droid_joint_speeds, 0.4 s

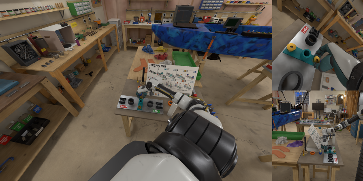R joints -5 54 97 74 -58 -35, 411 -435 899, 0 0 -100, 82 57 0, 18, tips 13 29 124, 24 62 125, 7 62 125, -10 40 61, -21 40 55. Torso joints 444. Base. Head -41 47. Camera 51 -59 1546, 51 -45 -73, -66 -75 0

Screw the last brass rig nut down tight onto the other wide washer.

[-0.26, -0.28, 0.36, -1.50, 0.09, 2.03, 0.97, 0.003, 0.007, -0.005, 0.000, 0.000, 0.000, -0.001, -0.002, -0.002, 0.000, 0.002, -0.006, -0.001, 0.003, -0.006, 0.000, 0.000, 0.000, 0.000, 0.00, 0.00]
